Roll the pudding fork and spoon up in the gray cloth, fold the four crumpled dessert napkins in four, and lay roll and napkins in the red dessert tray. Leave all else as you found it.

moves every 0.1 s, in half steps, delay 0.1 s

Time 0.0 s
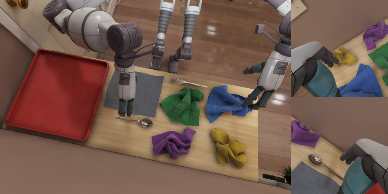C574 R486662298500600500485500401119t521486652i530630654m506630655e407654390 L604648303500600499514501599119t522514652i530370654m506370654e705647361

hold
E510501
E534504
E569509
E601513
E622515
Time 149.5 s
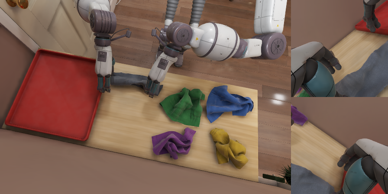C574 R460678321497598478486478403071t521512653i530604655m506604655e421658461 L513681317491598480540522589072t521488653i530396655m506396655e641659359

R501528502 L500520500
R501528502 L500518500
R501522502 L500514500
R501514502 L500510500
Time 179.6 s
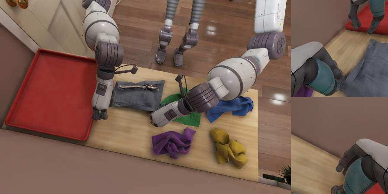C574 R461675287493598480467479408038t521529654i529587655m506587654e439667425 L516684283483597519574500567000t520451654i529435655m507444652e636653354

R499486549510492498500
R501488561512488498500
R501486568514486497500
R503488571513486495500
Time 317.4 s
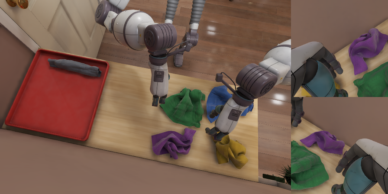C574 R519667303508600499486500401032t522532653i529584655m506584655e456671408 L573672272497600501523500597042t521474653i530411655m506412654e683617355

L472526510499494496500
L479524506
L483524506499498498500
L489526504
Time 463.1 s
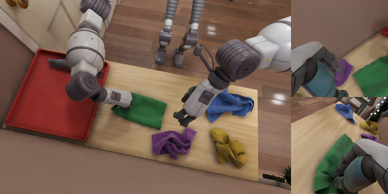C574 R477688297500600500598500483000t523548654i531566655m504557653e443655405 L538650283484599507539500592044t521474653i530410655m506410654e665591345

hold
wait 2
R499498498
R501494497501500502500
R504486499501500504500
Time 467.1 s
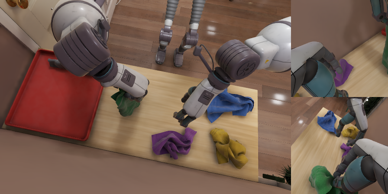C574 R488634294483598506593518467000t523548654i530566655m505557652e442628389 L538651283484599507539500592044t521474653i530410655m506410654e665591345

R505470496501508504500e501478491
R503474497501508502500e492472496
R497480499499510503500e484472504
R492482501499512503500e482474509
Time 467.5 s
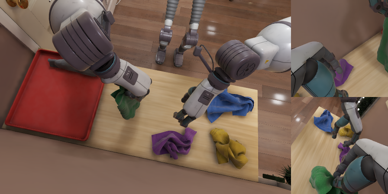C574 R489628294481598508590521462000t523548654i530566655m505557652e442624388 L538651283484599507539500592044t521474653i530410655m506410654e665591345

R484484502498512505500
R475484503498512505500
R469486503497514503500
R463486503497516503500
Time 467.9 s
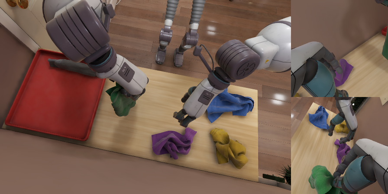C574 R485625294479597508586523454000t523548654i530566655m505557652e439620389 L538651283484599507539500592044t521474653i530410655m506410654e665591345

R456486503496518506500
R455486504496518506500
R451488505496520506500
R447490507496520506500
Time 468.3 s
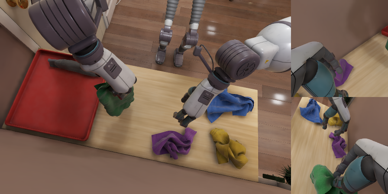C574 R476622295477597509578524443000t523548653i530566655m505557652e435618393 L538651283484599507539500592044t521474653i530410655m506410654e665591345

R445492507496520506500
R443492506498520505500
R443492506498520505500
R445494507498520505500
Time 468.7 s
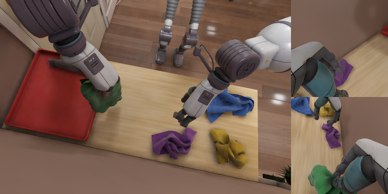C574 R465620296475596510568525432000t523548653i530566655m505557652e431617398 L538651283484599507539500592044t521474653i530410655m506410654e665591345

R447496507497518503500
R449498506497518503500
R449498506497520503500e479490525
R449500506499520504500
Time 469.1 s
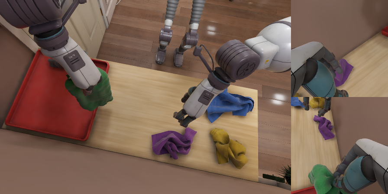C574 R454619298474596512558525423000t523548653i530566655m505557652e427616402 L538651283484599507539500592044t521474653i530410655m506410654e665591345

R445500507499520503500
R443500508499522503500
R439500507499524503500
R439500508499524503500
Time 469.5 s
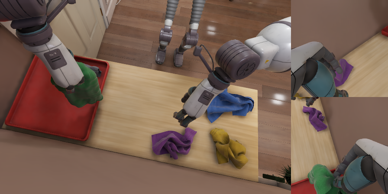C574 R443619299474595515545526415000t523548653i530566655m505557652e423614407 L538651283484599507539500592044t521474653i530410655m506410654e665591345

R437500508499524503500
R435500509499524503500
R433500510499524503500
R433500510501524502500
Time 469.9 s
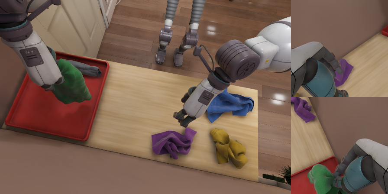C574 R430619301476595519530526408000t523548653i530566655m505557652e420613411 L538651283484599507539500592044t521474653i530410655m506410654e665591345

R433500508501524502500
R434498507499524503500e487486517
R435500509499524504500
R435500509499522504500
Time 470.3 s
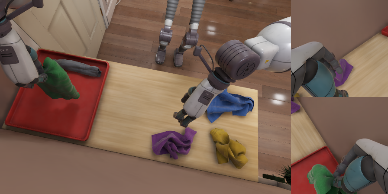C574 R417619303479595523514526404000t523548653i530566655m505557652e418612414 L538651283484599507539500592044t521474653i530410655m506410654e665591345

R437500508499522503500
R441500507499522503500
R443500508499520503500
R447500507499518503500
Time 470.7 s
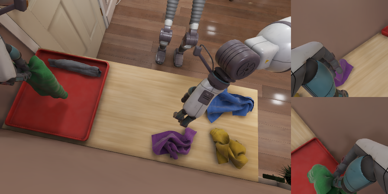C574 R404619305481595526498526403000t523549653i530566655m505557652e417610417 L538651283484599507539500592044t521474653i530410655m506410654e665591345

R451498505499518503500
R455498506501518502500
R460500506501516502500
R463502505501512502500
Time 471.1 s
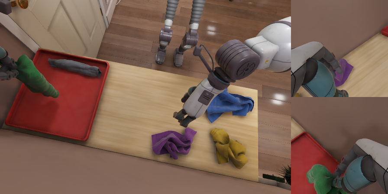C574 R394619306484595528486526404000t523549653i530566655m505557652e416609417 L538651283484599507539500592044t521474653i530410655m506410654e665591345

R470500505499510503500
R475500503499508503500
R486500503
R494500500500502500500
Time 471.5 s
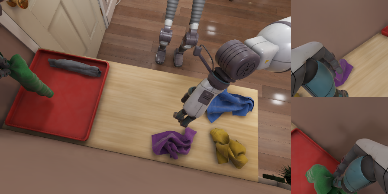C574 R388619307485595529479525406000t523549653i530566655m505557652e416608417 L538651283484599507539500592044t521474653i530410655m506410654e665591345

hold
hold
hold
hold
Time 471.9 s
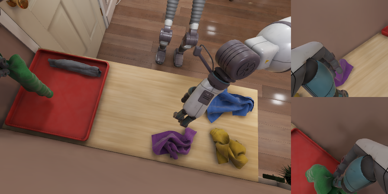C574 R388619307485595529479525406000t523549653i530566655m505557652e416608417 L538651283484599507539500592044t521474653i530410655m506410654e665591345

hold
hold
hold
hold
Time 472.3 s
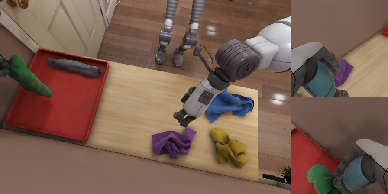C574 R388619307485595529479525406000t523549653i530566655m505557652e416608417 L538651283484599507539500592044t521474653i530410655m506410654e665591345

hold
hold
hold
R502506499
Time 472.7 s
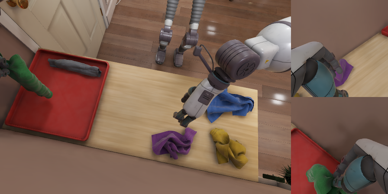C574 R388619307485595529479525406000t523549653i530566655m505557652e416608417 L538651283484599507539500592044t521474653i530410655m506410654e665591345

R501514497
R500522494501500497500
R499524492
R499526492499500498500e499504503
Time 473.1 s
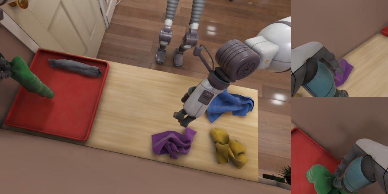C574 R388623306486595529479526406000t523549653i530566655m505557652e416609417 L538651283484599507539500592044t521474653i530410655m506410654e665591345

R500528494499502498500
R500528494
R501528491499500498500
R500526489499500498500
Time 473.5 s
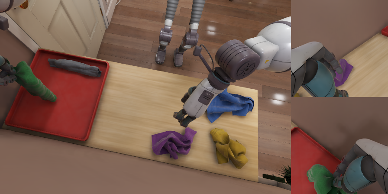C574 R388628305487595529478526406000t523549653i530566655m505557652e416610417 L538651283484599507539500592044t521474653i530410655m506410654e665591345

R498524488499500498500
R497522486499500498500
R496520484
R497518480497500499500
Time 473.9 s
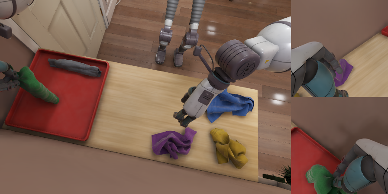C574 R388633302489595529479526406000t523549653i530566655m505557652e417612416 L538651283484599507539500592044t521474653i530410655m506410654e665591345

R495516474
R494516472497502499500
R493516470
R492516471496500499500
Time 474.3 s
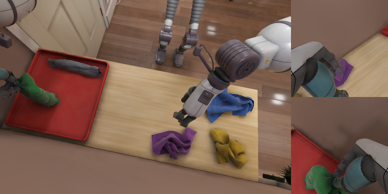C574 R387636297490596528479525406000t523549653i530566655m505557652e420612412 L538651283484599507539500592044t521474653i530410655m506410654e665591345

R493514470
R494514472496500499500
R495514474496500499500
R494516479494500500500
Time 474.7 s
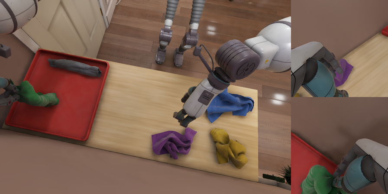C574 R386639291491596526479523405000t523549653i530566655m505557652e423612407 L538651283484599507539500592044t521474653i530410655m506410654e665591345

R494518485
R497520491496502501500
R497522492496502499500
R497526492496500499500
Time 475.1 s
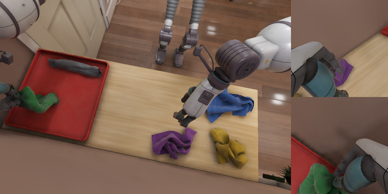C574 R385643288491597523478520405000t523549653i530566655m505557652e424614405 L538651283484599507539500592044t521474653i530410655m506410654e665591345

R497528492496500499500
R500530494496500499500
R499530496496500499500
R499530496495500498500
